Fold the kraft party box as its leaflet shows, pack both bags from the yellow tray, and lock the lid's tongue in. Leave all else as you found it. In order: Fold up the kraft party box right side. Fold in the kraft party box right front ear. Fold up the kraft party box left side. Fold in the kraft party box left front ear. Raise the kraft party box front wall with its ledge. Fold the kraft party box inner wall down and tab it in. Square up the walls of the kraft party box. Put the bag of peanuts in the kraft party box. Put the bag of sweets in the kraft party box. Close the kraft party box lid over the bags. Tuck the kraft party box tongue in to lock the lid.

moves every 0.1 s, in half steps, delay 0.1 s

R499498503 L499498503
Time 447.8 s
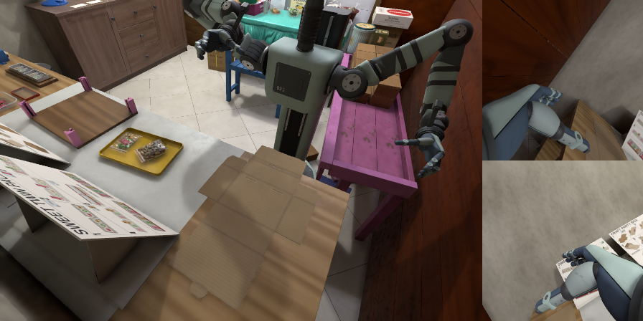C547 R491557397538507408410479462081t513490603i518589604m503590605r489590602e458556505 L618605358404505472472496596080t513510603i518411604m503411605r489410602e664557441

R499494503 L499494503
R500484504e500484500 L499482503e500484500
R500468504e500466500 L502468504e502468499
R500454504e500456500 L502454504e500456500
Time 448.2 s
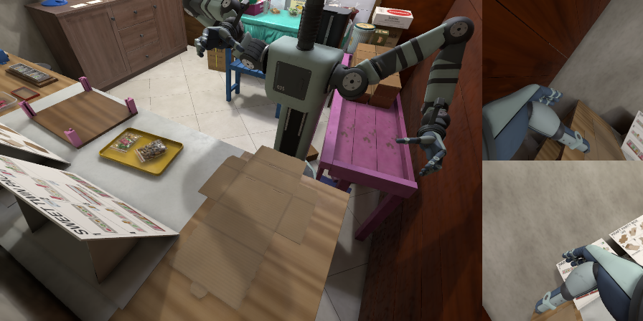C547 R491554397538507408410480461081t513490603i518589604m503590605r489590602e458555505 L618602358404505472472496596080t513510603i518411604m503411605r489410602e663555441

R501446502e503454501 L499446503e495452504
R499452503e503458501 L499450503e497456504
R499458503e500460500 L499456503e498460501
R499460503e500460500 L501460502e502462499
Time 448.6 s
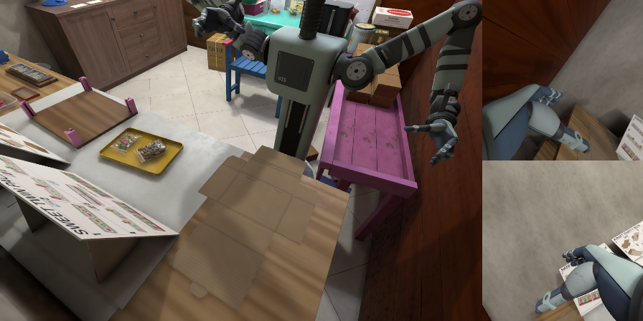C547 R491542397538507408410480462081t513490603i518589604m503590605r489590602e458543505 L618590358404505473472496596080t513510603i518411604m503411605r489410602e663543442

R502458504e500460500 L501460502e502460499
R502458504e500460500 L499458503e500460500
R500460504e500460500 L500458504e500460500
R500464504e497462499 L500464504e503462496
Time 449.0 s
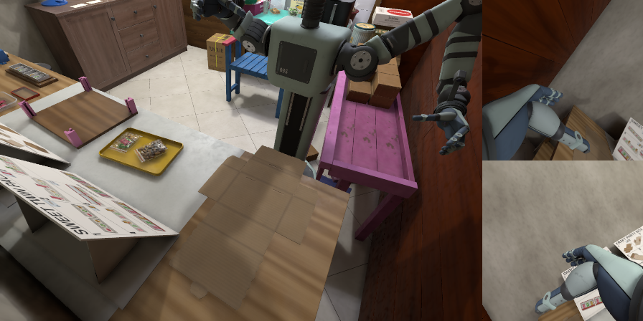C547 R491533396538507408410480461081t513490603i518589604m503590605r489590602e458534505 L618581358404505472472496596080t513510603i518411604m503411605r489410602e663534442

R500476504e496468497 L499476503e506472490
hold
hold
hold
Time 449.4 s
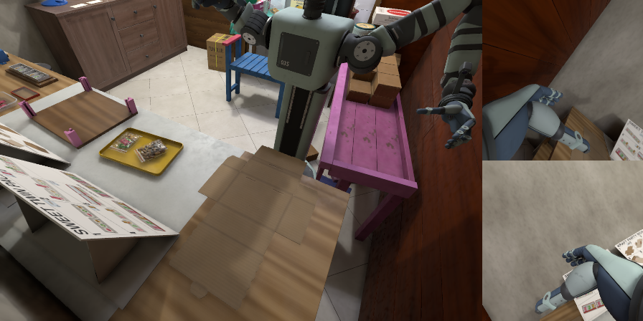C547 R491531397538507408410480462081t513490603i518589604m503590605r489590602e458530505 L618579358404505472472496596080t513510603i518411604m503411605r489410602e664531441

hold
hold
R481524511512496507500 L491508504490506489500
R462550518526494512500 L479518503482510477500
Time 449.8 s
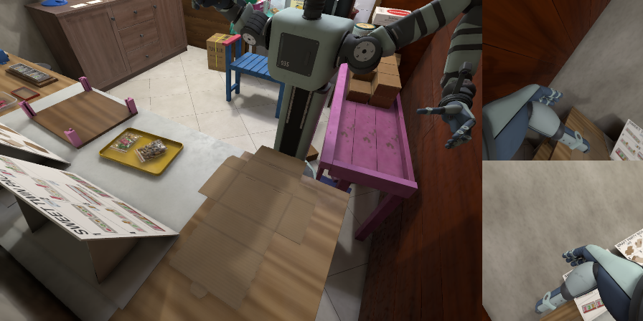C547 R491531397538508408410479461081t513490603i518589604m503590605r489590602e458530505 L618579358404506473473497596080t513510603i518411604m503411605r489410602e664531441

R453562527529490515500 L470522503479512475500
R455562531527486518500 L470522503479514475500
R457562534523482520500 L472520502478514477500
R459562535521480521500 L472518502478514477500
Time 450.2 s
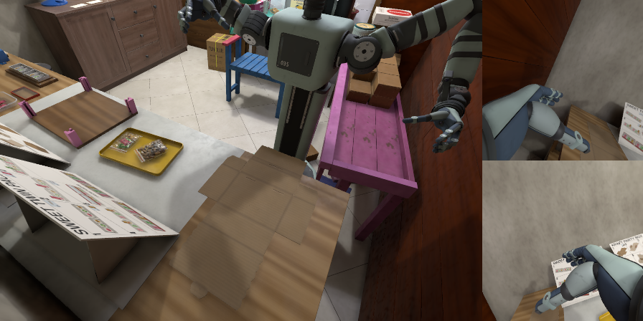C547 R480548403544534417418477447081t513490603i518589604m503590605r489590602e450545518 L611585359404522481485519597080t513510603i518411604m503411605r489410602e666535435

R458562538518478523500 L470516503478516477500
R458562542512478525500 L470516503476516478500e499510471
R459560544506478526500 L470514503475516481500
R462560545502476528500 L470514503477516480500
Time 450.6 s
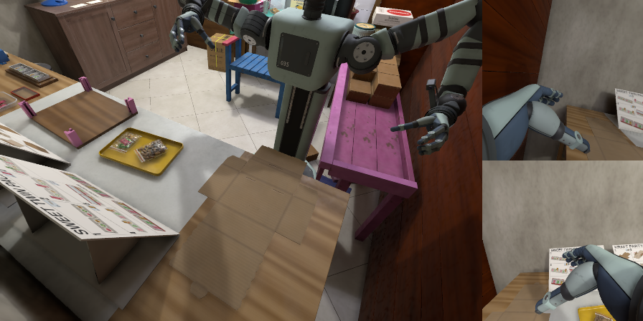C547 R471562412549550429433470432081t513490603i518589604m503590605r489590602e449560530 L604590359407535487501537593080t513510603i518411604m503411605r489410602e666538429

R463556547499478530500 L472512502475516481500
R464554549497480530500 L472512502474516484500
R465550548494482529500 L472510502474518484500
R467548547491484531500 L472510502474518484500
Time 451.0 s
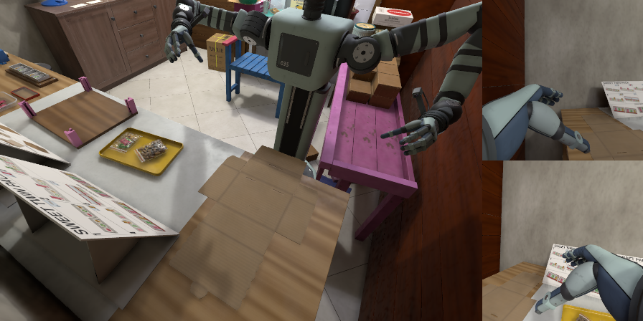C547 R464573421548559435451457424081t513490603i518589604m503590605r489590602e451571539 L599592359411544490516551584080t513510603i518411604m503411605r489410602e667540426

R468546549489488532500 L472510502474516484500
R470542548489490532500 L472506502474516484500e496506478
R472540547489492532500 L473504504472516484500e494504478
R475538545489492532500 L475506503473516486500
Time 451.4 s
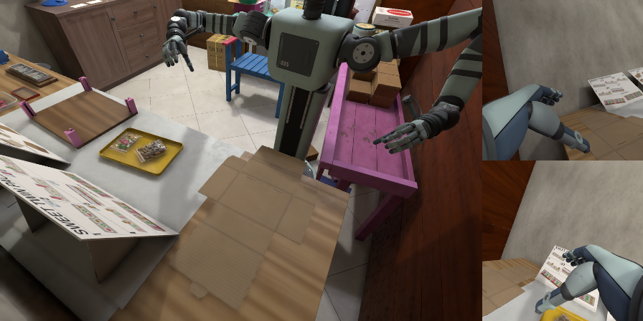C547 R456583432540563434470441425081t513490603i518589604m503590605r489590602e457583548 L592595359416553491533564569080t513510603i518411604m503411605r489410602e667543421

R477536544488494535500 L475506503472516487500
R477534544488496535500 L475504503472516487500
R480532545489496532500 L475502503472516489500
R480530545490498534500 L477502502471514490500
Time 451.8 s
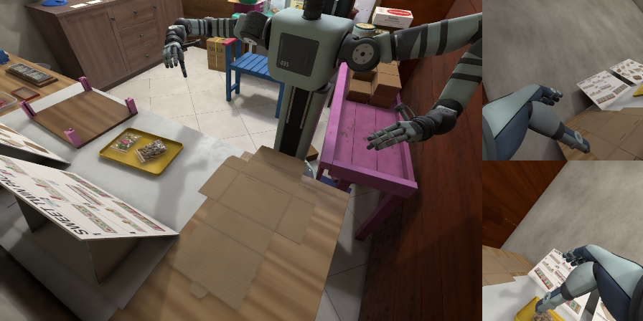C547 R451591441526565429490429431081t513490603i518589604m503590605r489590602e464591555 L587596360420560489548573550080t513510603i518411604m503411605r489410602e666545417

R479528544490498534500 L478502504470514488500
R482526540491500531500 L478500504472516487500
R491516527494500520500 L477500502471516490500e495504485
L479500503473514491500e492502484
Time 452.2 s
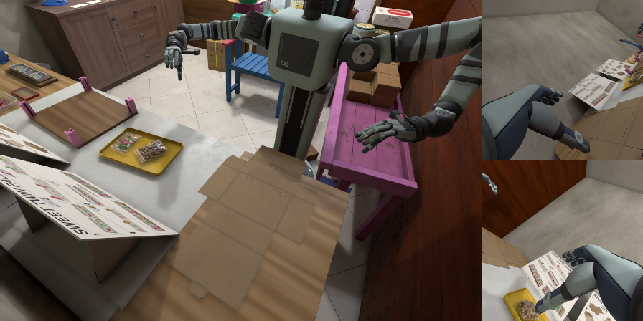C547 R446597450511564424508423436081t513490603i518589604m503590605r489590602e472595560 L581597360424564484559576526080t513510603i518411604m503411605r489410602e666547415

L487500502484508494500
hold
hold
hold
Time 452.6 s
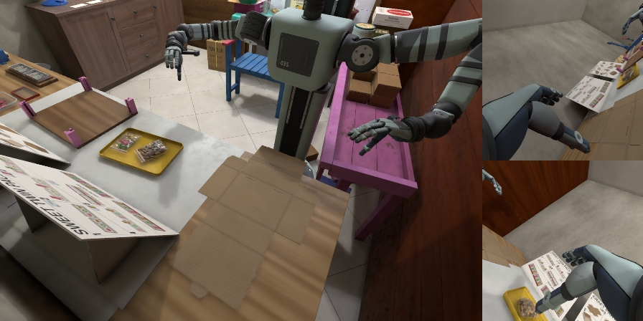C547 R446598450511564424509423436081t513490603i518589604m503590605r489590602e473596561 L579597360426564481562577515080t513510603i518411604m503411605r489410602e665547412

hold
hold
L502498504
hold
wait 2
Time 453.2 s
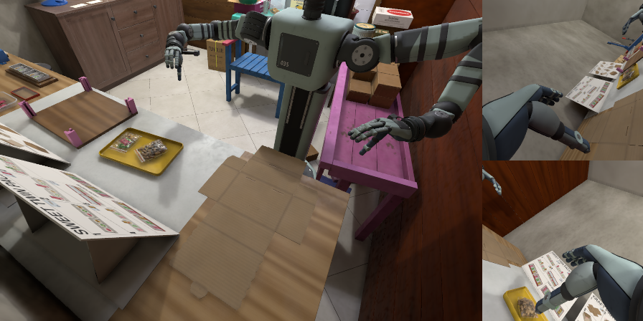C547 R446597450511564424509423436081t513490603i518589604m503590605r489590602e473596561 L579597360426564481562577516080t513510603i518411604m503411605r489410602e665547413

E498508
E492529
E485552
E481562
E484551
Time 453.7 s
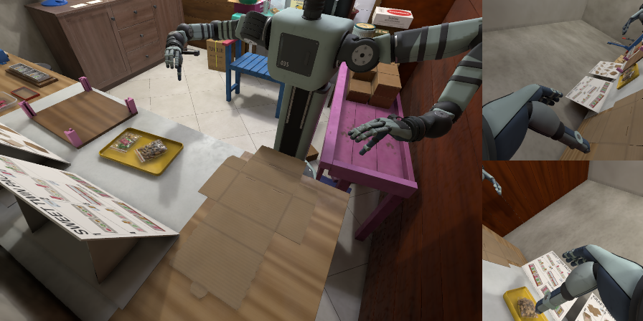C547 R446597450511564424509423436081t513490603i518589604m503590605r489590602e473596561 L579597360426564481562577516080t513510603i518411604m503411605r489410602e665547413

hold
hold
hold
hold
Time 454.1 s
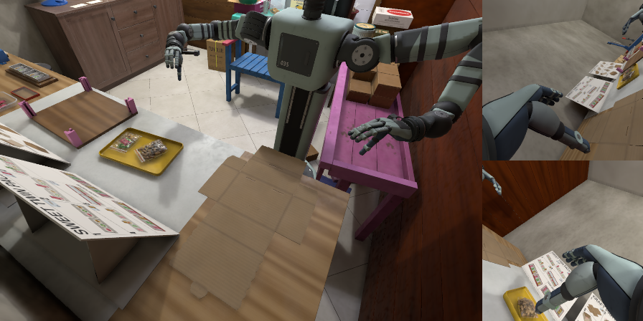C547 R446597450511564424509423436081t513490603i518589604m503590605r489590602e473596561 L579597360426564481562577516080t513510603i518411604m503411605r489410602e665547413

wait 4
B501501500
B502502501
L503500501 B502503502
B502504502
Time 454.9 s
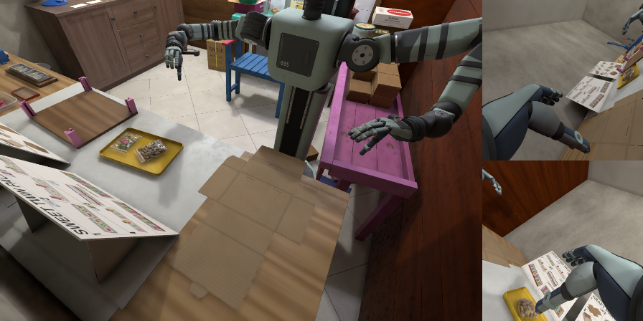C547 R446597449511564424509423436081t513490603i518589604m503590605r489590602e473596560 L579597360426564481562577516080t513510603i518411604m503411605r489410602e665547412

B503504502
B504505503
R501498502 B505506503
B506507503
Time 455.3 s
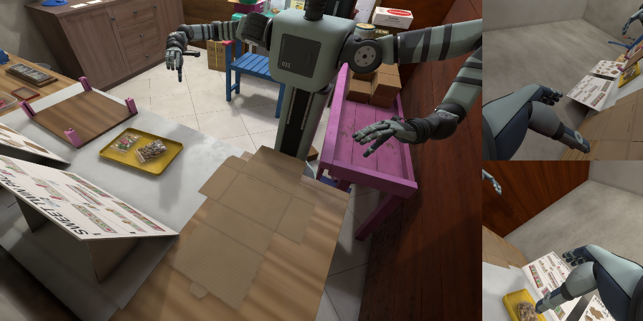C547 R447597446511564424509423437081t513490603i518589604m503590605r489590602e473596557 L581597358426564481562577516080t513510603i518411604m503411605r489410602e667547411

B506507504
B505507504
B506508504
B506509504
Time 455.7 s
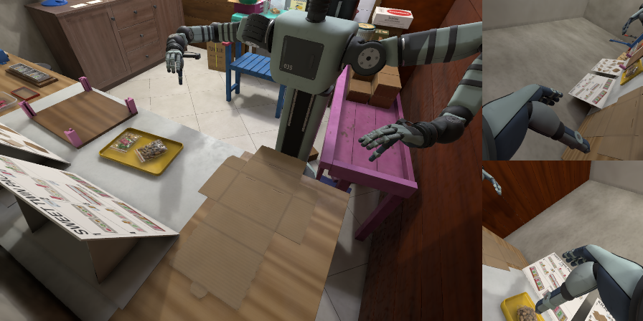C547 R449597440512564424510423437081t513490603i518589604m503590605r489590602e474596551 L584597353426564480562577517080t513510603i518411604m503411605r489410602e669547407

B506508505
B506508505
B507508504
B507508504
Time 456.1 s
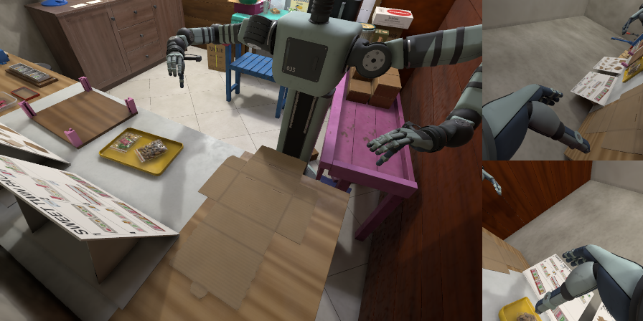C547 R451597435513564425511423437081t513490603i518589604m503590605r489590602e474596547 L587597350426564479562577518080t513510603i518411604m503411605r489410602e671547405

B506508504
B505508504
B505507503
B505506503
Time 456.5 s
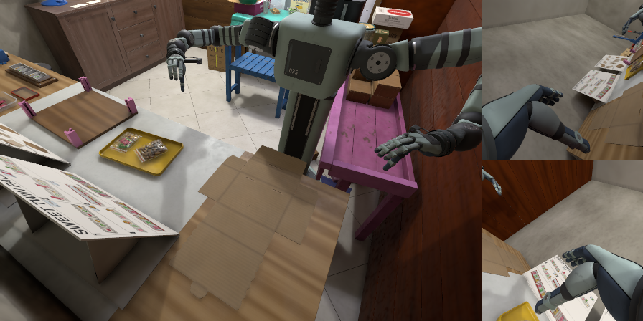C547 R453597429514564425512423437081t513490603i518589604m503590605r489590602e475596541 L590597346427564478562577519080t513510603i518411604m503411605r489410602e674547402

B504505503
B504505503
B503504502
B502503502
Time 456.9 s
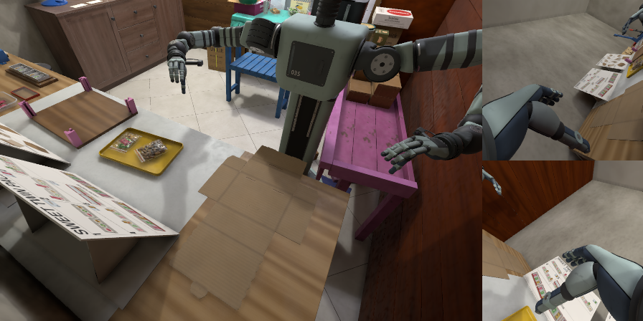C547 R455597425515564425512423437081t513490603i518589604m503590605r489590602e476596537 L593597343427564477561577519080t513510603i518411604m503411605r489410602e676547400

B502502501
hold
hold
hold
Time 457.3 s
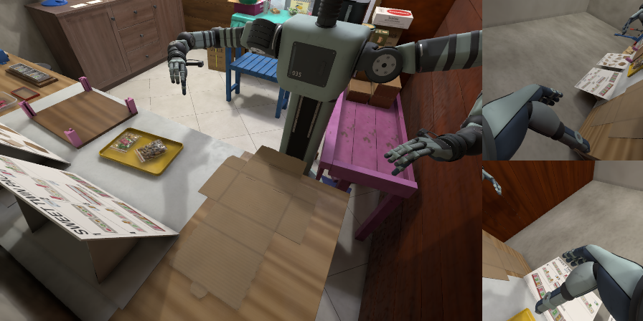C547 R455597424515564425513423437081t513490603i518589604m503590605r489590602e476596536 L594597342427564477561577519080t513510603i518411604m503411605r489410602e676547399

hold
hold
hold
hold
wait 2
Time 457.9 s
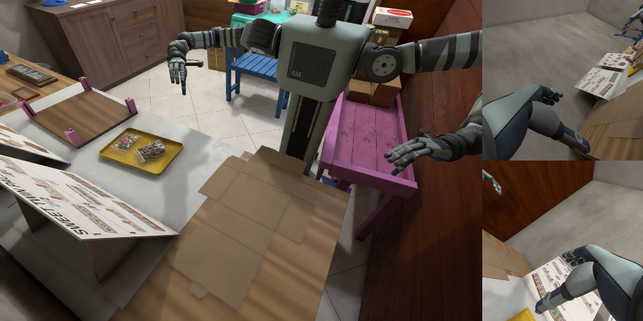C547 R455597424515564425513423437081t513490603i518589604m503590605r489590602e476596536 L593597342427564477561577519080t513510603i518411604m503411605r489410602e676547399

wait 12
E502503
E504508
E504510
hold
hold
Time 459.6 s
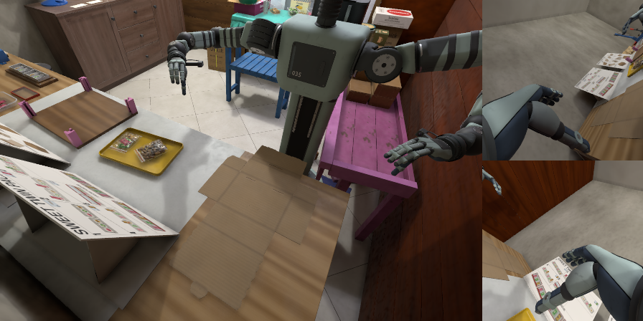C547 R455597424515564425513423437081t513490603i518589604m503590605r489590602e476596536 L593597342427564477561577519080t513510603i518411604m503411605r489410602e676547399

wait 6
Li499500500m500511500r500504501
Li497500500m500533492r500524499
Li496500500m501548473r501551481
Li496500500m502541461r502551460
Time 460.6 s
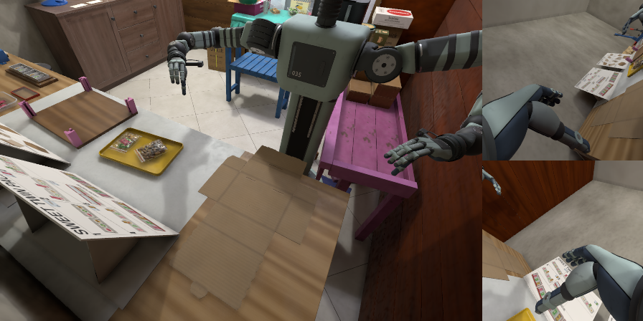C547 R455597424515564425513423437081t513490603i518589604m503590605r489590602e476596536 L593597342427564477561577519076t513510603i516411604m503432602r489424603e676547399

Lm502522465r503532456
Lr502509470
Lm500501493
Lm500500498r500500496
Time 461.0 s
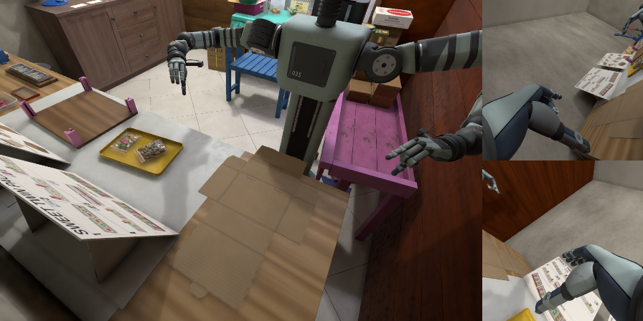C547 R455597424515564425513423437081t513490603i518589604m503590605r489590602e476596536 L593597342427564477561577519060t513511603i513412604m505463565r492467560e676547399

Lr500500498
Ri499500500m500489500r500496501
Ri497500500m500467492r500476499
Ri496500500m501452473r501449481
Ri496500500m502459461r502449459
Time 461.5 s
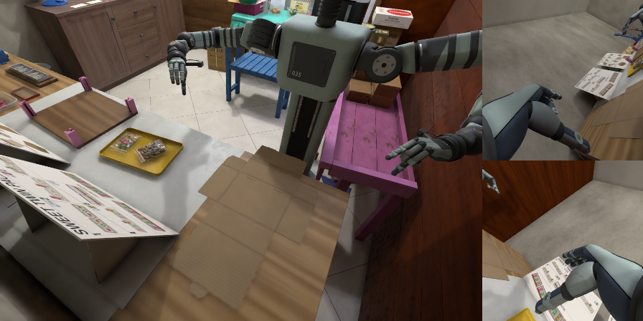C547 R455597424515564425513423437081t513490603i517589604m503577605r489583603e476596536 L593597342427564477561577519060t513511603i513412604m505463563r492467555e676547399

Rm502478465r503469458
Rr502491470
hold
Rr500500495
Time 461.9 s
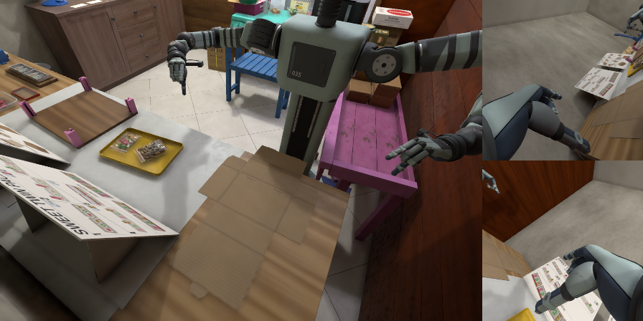C547 R455597424515564425513423437060t513489603i513588604m505537565r492534561e476596536 L593597342427564477561577519060t513511603i513412604m505463563r492467555e676547399

E505500
E522501
E549503
E581505
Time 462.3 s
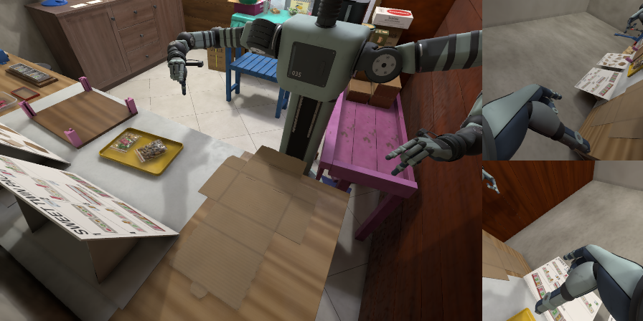C547 R455597424515564425513423437060t513489603i513588604m505536563r492534556e476596536 L593597342427564477561577519060t513511603i513412604m505463563r492467555e676547399

E611506
E635507
E648508
E651508
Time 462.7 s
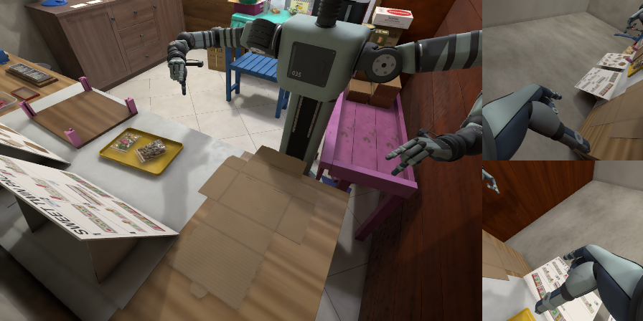C547 R455597424515564425513423437060t513489603i513588604m505536563r492534556e476596536 L593597342427564477561577519060t513511603i513412604m505463563r492467555e676547399

E643508
E626507
E600506
E566504
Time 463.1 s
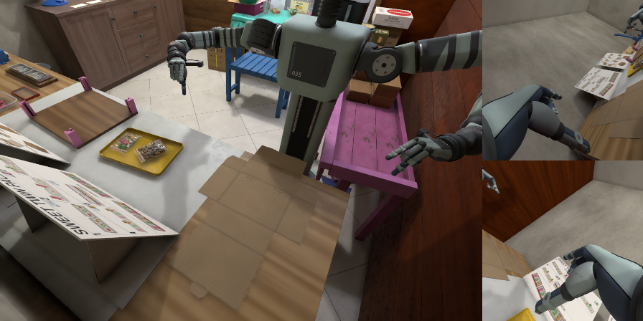C547 R455597424515564425513423437060t513489603i513588604m505536563r492534556e476596536 L593597342427564477561577519060t513511603i513412604m505463563r492467555e676547399

hold
hold
hold
hold
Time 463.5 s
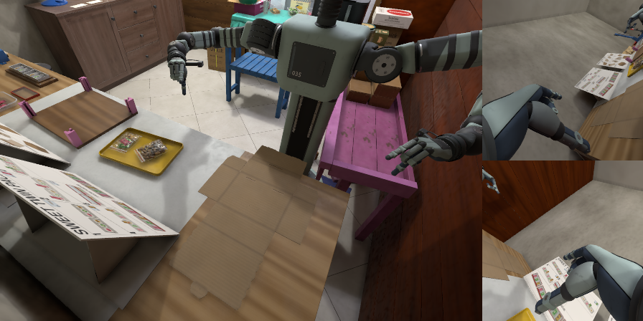C547 R455597424515564425513423437060t513489603i513588604m505536563r492534556e476596536 L593597342427564477561577519060t513511603i513412604m505463563r492467555e676547399

hold
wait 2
E494499
E474498
E445497
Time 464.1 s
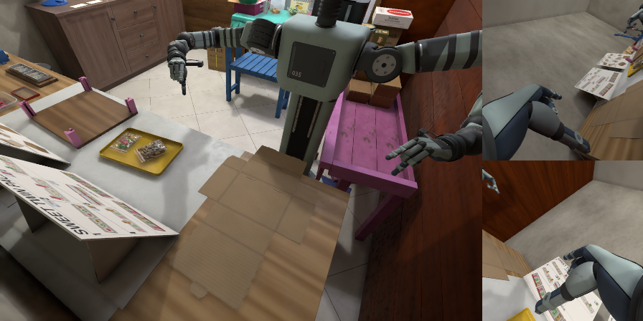C547 R455597424515564425513423437060t513489603i513588604m505536563r492534556e476596536 L593597342427564477561577519060t513511603i513412604m505463563r492467555e676547399

E413495
E385494
E363493
E351492
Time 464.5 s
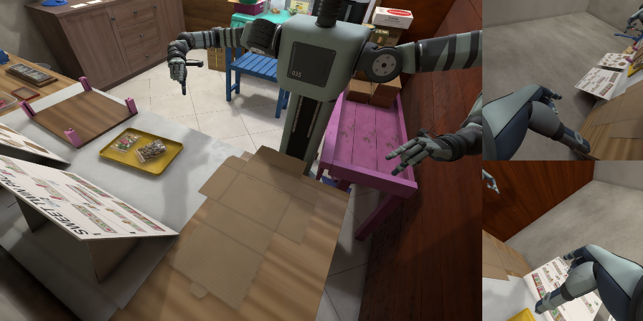C547 R455597424515564425513423437060t513489603i513588604m505536563r492534556e476596536 L593597342427564477561577519060t513511603i513412604m505463563r492467555e676547399

E349492
E359492
E377493
E404494
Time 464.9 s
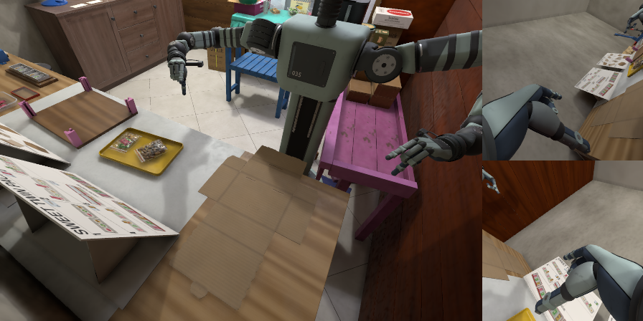C547 R455597424515564425513423437060t513489603i513588604m505536563r492534556e476596536 L593597342427564477561577519060t513511603i513412604m505463563r492467555e676547399

E437496
hold
hold
hold
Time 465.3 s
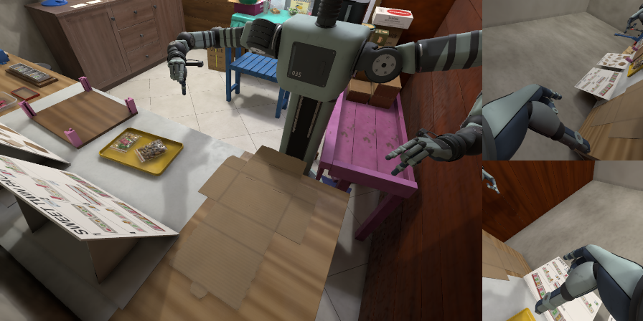C547 R455597424515564425513423437060t513489603i513588604m505536563r492534556e476596536 L593597342427564477561577519060t513511603i513412604m505463563r492467555e676547399

hold
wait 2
R503500496501498502500i500499500 L495500503502498499500i500501500
R515510472509490504500t500503501i500496501 L463510503509492491500t500497501i500504501
R528522445518484509500t500507501i500493499 L430524504519486484500t500493501i500507499
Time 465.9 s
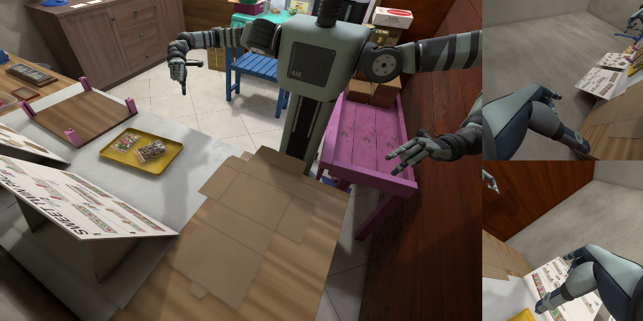C547 R455597423515565425513424437060t513489603i513587605m505536563r492534556e475595536 L593597342427564477561576520060t513511603i513413605m505463563r492467555e676547399

R531528433522480511500t500509499i500492494 L415530505523484479500t500491499i500507494
R532528432520478512500t500511494i500491490 L413530506523484479500t500489494i500509490e498538465
R531522442517482511500t500511489i500492487 L427524506520484481500t500489489i500508487e507572465
R527518452516486510500t500511488i500494492 L442518505517486485500t500489488i500506492e508616462
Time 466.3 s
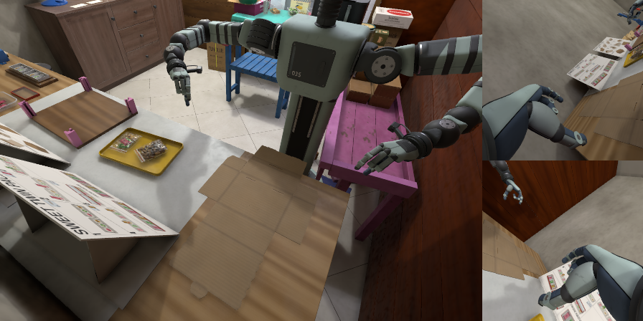C547 R463604409520577440531436429041t513501601i513574599m505536563r492534556e459582521 L574605343441579482568561540041t513499601i513426599m505463563r492467555e675556391

R526516455515486508500t500505493i500497495 L445516506515488486500t500495493i500503495
R527518448516484510500t500504495i500497498 L436520506516488483500t500496495i500503498
R528524441516482510500t500502500m500500499 L426526504520486481500t500498500i500503499e410622407
R530526435519480511500t500499500i500501499 L420528505521484480500t500501500i500500499e380574402
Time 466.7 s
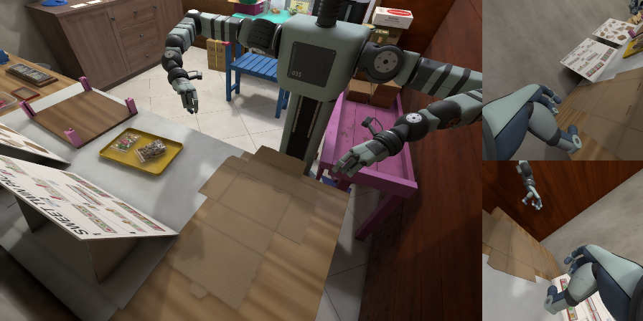C547 R468608399521584450542446427031t513509592i513569592m505536563r492534556e454573510 L562608344450586486570549553031t513491592i513431592m505463563r492467555e672580382

R533526436522480511500t499500500i500499500 L416528507520484478500t499500500i500501500e369528405
R534526435522480511500t500505499i501494499m500500499r500500498 L414528508519484477500t500495499i501506499m500500498r500500499e360490415
R536524434520478512500t500502498i500499500m500500501r500500499 L414526508521484476500t500498498i500501500m500500499r500499500e356464430
R536524434520478512500t500502499i500498500m499500500 L416526507522482477500t500498499i500502499e362452449
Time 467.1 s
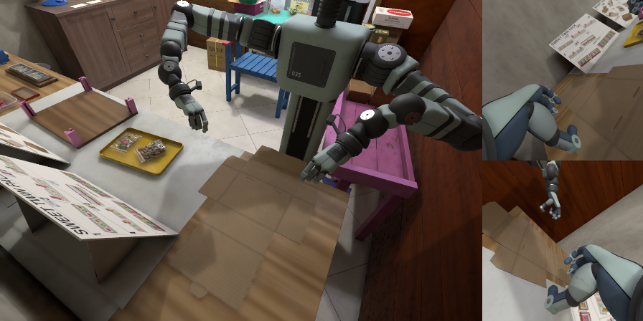C547 R474615385520593468557462427029t513510592i513567591m505536562r492534555e450561486 L544615345465594496568528567029t513490592i513433591m505463562r492467555e644588362

R536528434520480512500t500499499i499503500m500500501r500500501 L418528506521482480500t500501499i499497500m500500501r500500501e368446471
R531544451514486509500t500499500 L437542503517486485500t500501500e402458489
R523562470507492505500i500502500 L457560504511490490500e439488495
R513580486504496503500 L478580505506494495500e469526500
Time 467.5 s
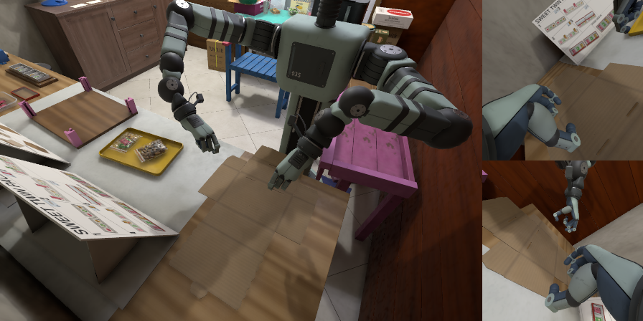C547 R481623372516597484570477432027t513512590i513567591m505536562r492534555e454556462 L527623346480598508562506578027t513488590i513434591m505463562r492466556e618578354

R509584495 L495590503e496548502
R506560499 L502564504e505542504
R503522501 L504524503e502520504
Le502500499
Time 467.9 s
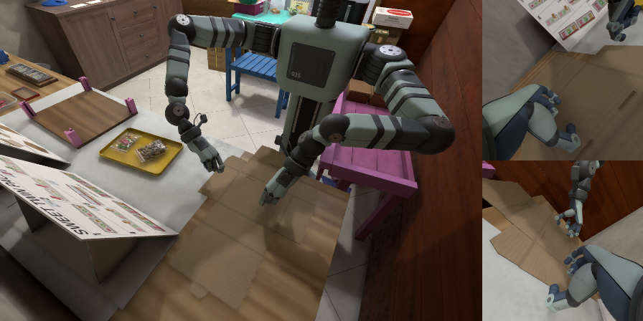C547 R483639370516598486571479433028t513511591i513568591m505536563r492534555e454564455 L524640346482598511560502580028t513489591i513433591m505463562r492466556e614585355

hold
hold
R507516496 L504516494
R511532495 L507530487
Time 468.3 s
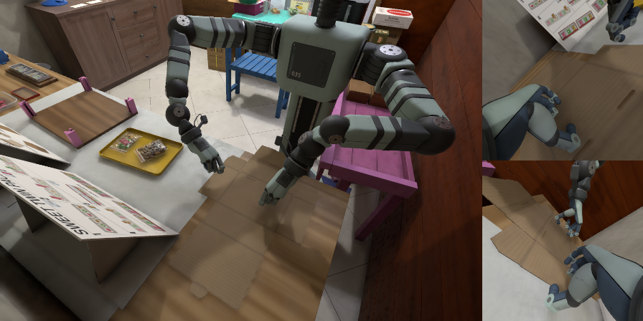C547 R483640370515598486571479433028t513511591i513568591m505536563r492534555e455565454 L524641346482598510560503580028t513489591i513433591m505463562r492466556e615585355

R510530497 L506528490
R504516500 L503516496
R501510502 L504514503
R499508503 L504520503
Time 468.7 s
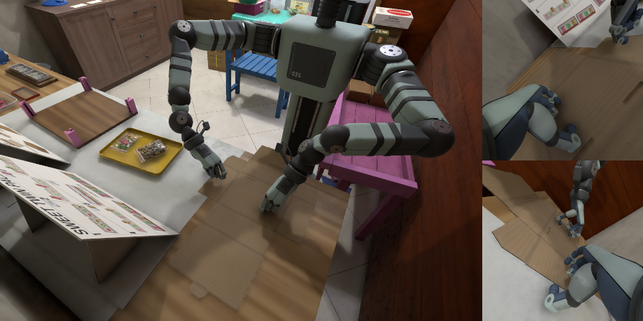C547 R485645369515598486571479433028t513511591i513568591m505536563r492534555e455567452 L525645344481598510560503580028t513489591i513433591m505463562r492466556e616587355

R500506500
L501520502
L501520502
Lt499501500
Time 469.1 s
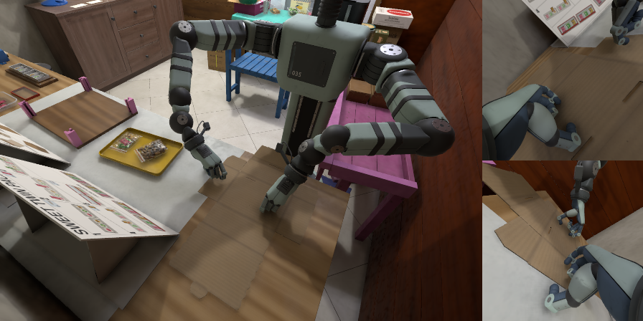C547 R485645369515598485571479433028t513511591i513568591m505536563r492534555e455568452 L525645344481598511560503580027t514488590i513433591m505463562r492466556e616587355

hold
R505506497t500499500 Lt499502500
R511506495
R514508493 Lt499502501
R514508493 Lt499502501
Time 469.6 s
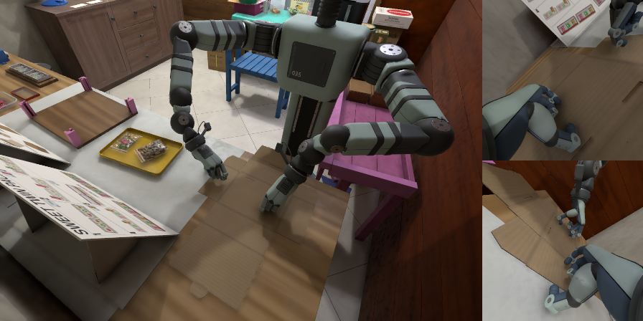C547 R486645368515598485571479433029t513511591i513568591m505536563r492534555e456568451 L525645344481598511560503580028t513488590i513433591m505463562r492466556e616587355

R515510494
R515510494 L502518504
R513504495498500496500t501501500 Lt498502500
R512498496494498492500
